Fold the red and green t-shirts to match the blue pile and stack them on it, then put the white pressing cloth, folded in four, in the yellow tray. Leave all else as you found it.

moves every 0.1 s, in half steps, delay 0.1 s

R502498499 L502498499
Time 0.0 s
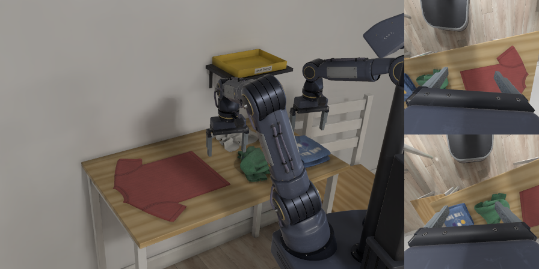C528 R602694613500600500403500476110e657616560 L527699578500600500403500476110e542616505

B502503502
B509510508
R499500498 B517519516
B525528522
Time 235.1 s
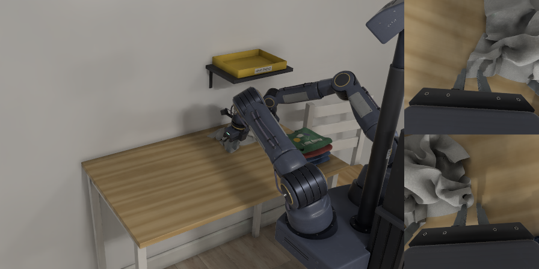C528 R575751700489597522593503535022e645665651 L540751674484597520574498568025e545659592

hold
hold
R500504500 L499508498
hold
hold
L499506498500500500497
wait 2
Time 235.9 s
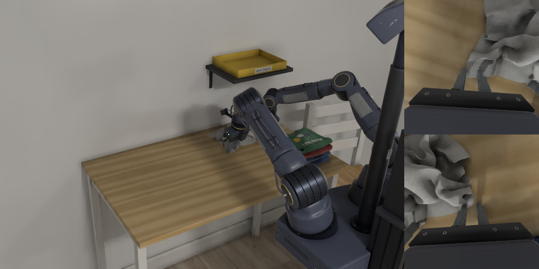C528 R575751700489597522594502535022e645665651 L540751675484597520574498568025e545659592

hold
L502506499
hold
L502506499500502500497
hold
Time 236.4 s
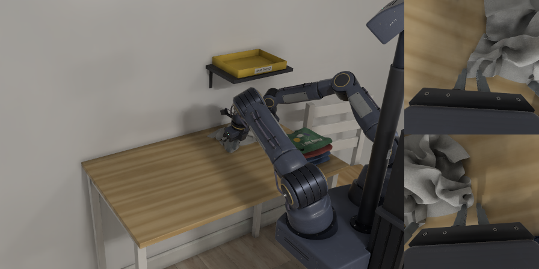C528 R575751700489597522594502535022e645665651 L540751675483597520574499568022e545659592

L501506497500500500497
hold
hold
hold
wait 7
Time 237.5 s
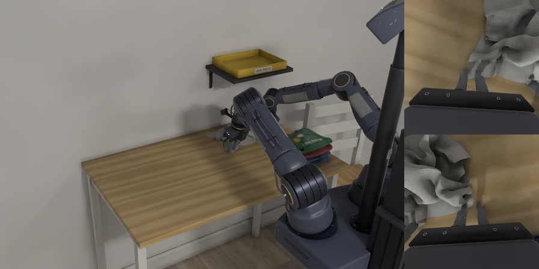C528 R575751700489597522594502535022e645665651 L540751675483596520574499567017e545659592

L502508499
hold
L501506497500500500497
L501506497502500499496
L502506499502500499490
L502506499499500498504
L503506498499500498512
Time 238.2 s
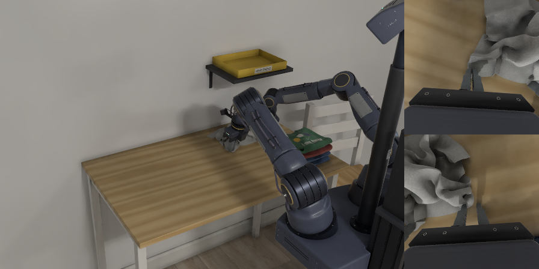C528 R575751700489597522594502535022e645665651 L539751675483596521574498567004e545659592

L502506496500500500500
hold
hold
hold
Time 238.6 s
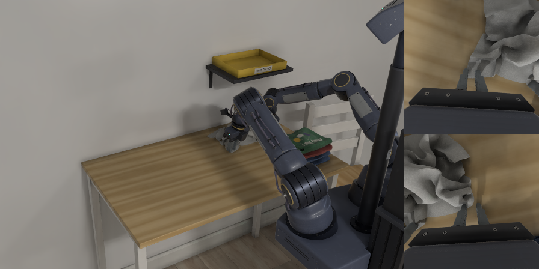C528 R575751700489597522594502535022e645665651 L540751675483596521574498567016e545659592

L501508497499500498497
hold
L501506497500500500493
L501506497500500500493
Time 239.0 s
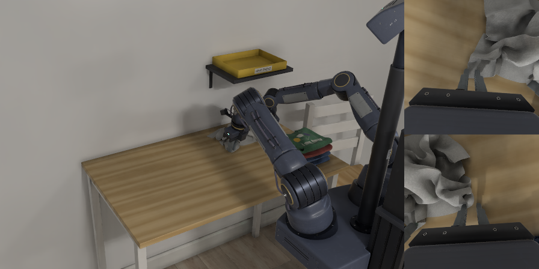C528 R575751700489597522594502535022e645665651 L540751675484596521574498568006e545659592

L503506498500500500495
hold
L502508499
hold
hold
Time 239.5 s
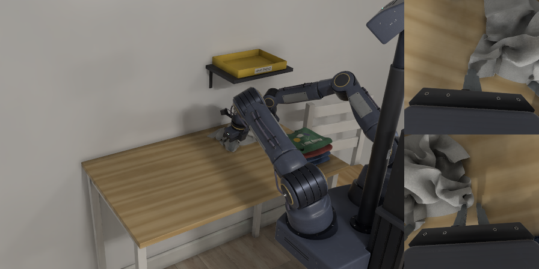C528 R575751700489597522594502535022e645665651 L540751675483596521574498568000e545659592

L502506496
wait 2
L494496485497502499500
L486486473
L480484470499502498500
L478490472
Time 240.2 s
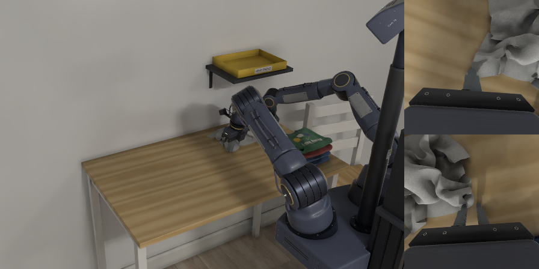C528 R575751700489597521594502535022e645665651 L538749671484597520574499567000e544657590

L476496473500502500500
L475496474
L472496473500502500500
L469498473500502500500
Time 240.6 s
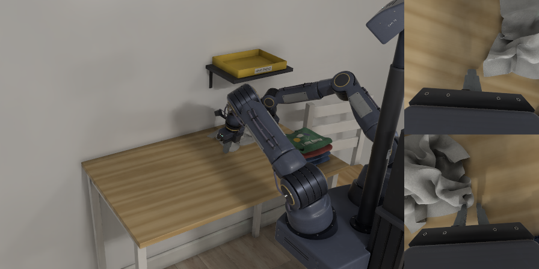C528 R575751700489597521594502535022e645665651 L532748666484597520575499566000e540654586

L470498474500504500500
L468500476
L480498485
hold
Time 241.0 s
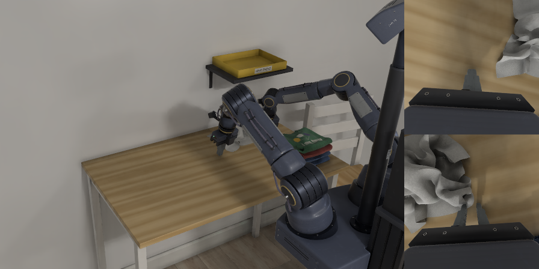C528 R575751700489597522594502535022e645665651 L526748660485597520577499564000e535652581

L502498499
hold
L503496501500500500510
L514478513497494499500
L524460525496490498520
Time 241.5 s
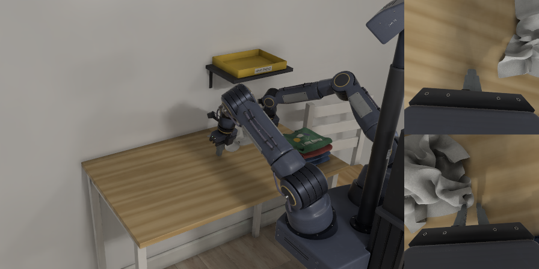C528 R575751700489597522594502535022e645665651 L525748660485597520577499564000e535652581

L530460530495488496500
L529472528493488497523
L533488530493490497500
L537498533494492495500
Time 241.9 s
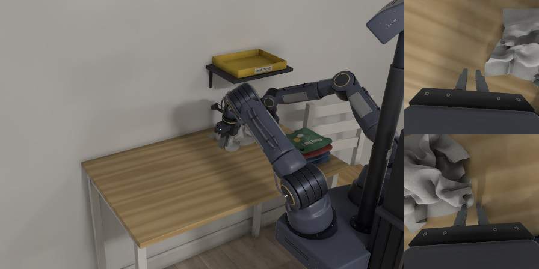C528 R575751700489597522594502535022e645665651 L531741667485598515571500570023e540653585

L538502534495492493500
L534502532497492495505
L531502527497492495500
L521504520495492496500
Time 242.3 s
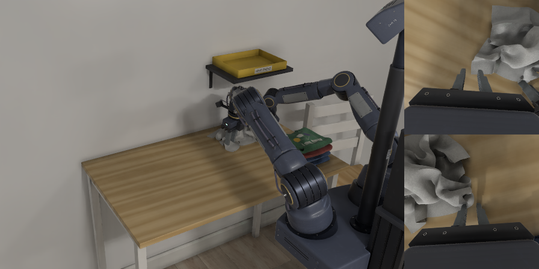C528 R575751700489597521594502535022e645665651 L538741673488599511567500574028e546659593

L511508512498496497500
L505514507
L501520504
L499524503500500500500
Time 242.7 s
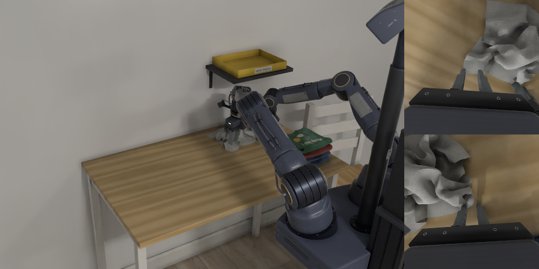C528 R575751700489597521594502535022e645665651 L542743677491599508564500577028e549665597

L500530500
L500532500
L501520497
L501506497
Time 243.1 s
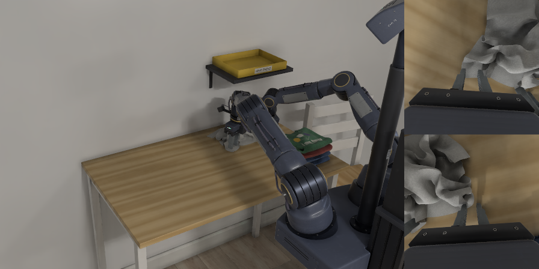C528 R575751700489597521594502535022e645665651 L542749678491599508564500577028e549668598

hold
hold
L502500499
L502502499
L500504500
